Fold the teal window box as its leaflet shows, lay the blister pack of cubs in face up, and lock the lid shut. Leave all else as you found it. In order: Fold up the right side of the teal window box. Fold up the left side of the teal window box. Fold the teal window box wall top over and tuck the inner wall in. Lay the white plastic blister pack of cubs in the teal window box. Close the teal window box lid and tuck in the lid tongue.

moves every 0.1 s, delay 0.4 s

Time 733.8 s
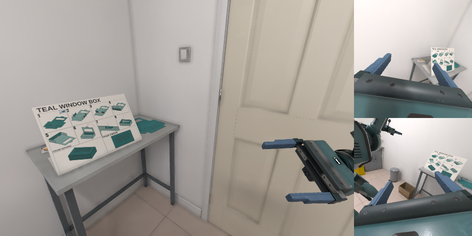C520 R555554320400507503499456590110e610600261 L350521273459508591591503540110e426480262 E498520

hold
R500498500 L500498500
R500494500e500493500 L500494500e500493500
R500487500e500486499 L500487500e499486500
R500481500e500480499 L500481500e499480500
R500476500e500478501 L500477500e501478500
R500473500e501476503 L500473500e503478500
R500476500e501477502 L500475500e502479500
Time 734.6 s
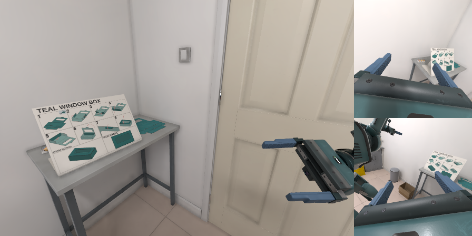C520 R555554320400507503499456590110e610601261 L350521273459508591591503540110e426481262 E498520

R500479500e500479500 L500479500e500479500
R500478500e500479500 L500478500e500478500
R500477500e500478500 L500478500e500478500
R500478500e500478500 L500478500e500478500
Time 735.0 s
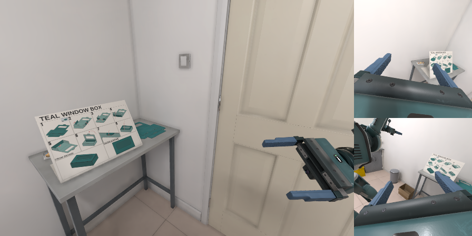C520 R555552320400507503499456590110e610600262 L350519273459508591591503540110e426481262 E498520

R500480500e500479499 L500479500e499478500
R500479500e500479500 L500479500e500478500
R500479500e500479500 L500479500e500479500
R500479500e500479500 L500479500e500479500
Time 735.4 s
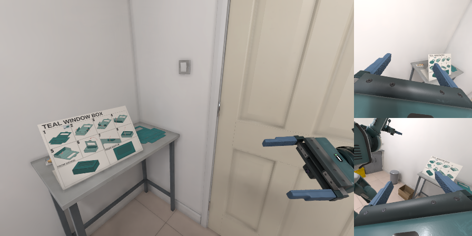C520 R555552320400507503499456590110e610600262 L350519273459508591591503541110e427481262 E498520

R500480500e500479500 L500479500e500479500
R500480500e500480499 L500480500e499479500
R500484500e499481498 L500484500e497480500
R500490500e498487497 L500490500e496485500
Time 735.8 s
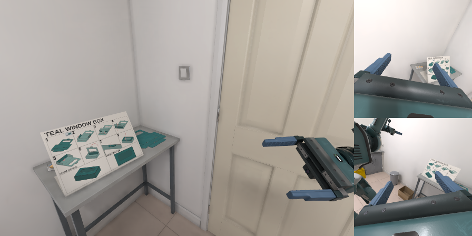C520 R555552320400507503499456590110e610600262 L350519273459508591591503541110e427481262 E498520

hold
L500500500
hold
hold
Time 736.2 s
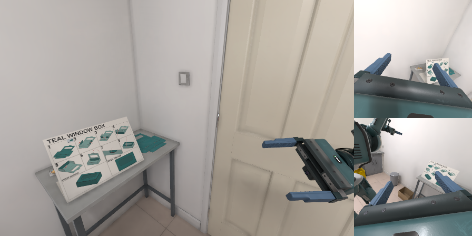C520 R555554320400507503499456590110e610600261 L350521273459508591591503540110e426481262 E498520

R500499500
hold
R499500501
R496501502498500500500
R493501504497499500500
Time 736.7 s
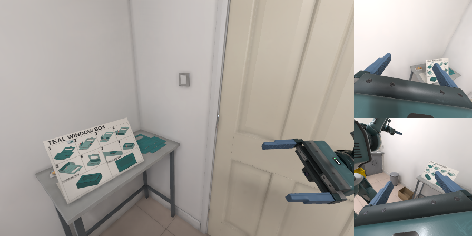C520 R555554320400507503499456590110e610600261 L350521273459508591591503540110e426480262 E498520

R490501506496499499500
R486502508495499499500
R482504509493499498500
R479505511492499498500
R476506512491500497500e499494512
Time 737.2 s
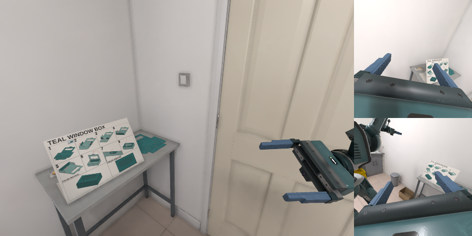C520 R554555321400507502499458591110e609600262 L350521273459508591591503540110e426480262 E498520

R473508512490499497500e499492513
R471509512489499496500e498492514
R468511512488500495500e496491516
R465514512488501493500e496490517
